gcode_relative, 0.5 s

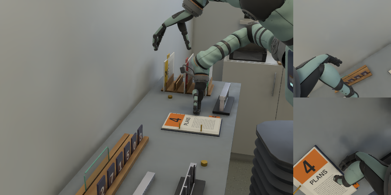R 369 -302 33, 18 88 -45, -14 -43 -89, 24, tips 13 22 104, 17 60 104, 4 58 105. L 483 -40 343, 0 0 -100, -100 0 0, 81, tips 13 10 103, 18 -89 104, 3 -90 105. Base. Camera 535 1004 571, 2 -93 -35, -100 -3 1

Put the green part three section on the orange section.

T1 G91 G1 X28.9 Y-80.4 Z54.2 A-8.3 B-10.2 C16.1 S22.5
T1 M100 (index) 0.2 -5.4 1.3
T1 M100 (middle) 0.3 -1.2 -0.2
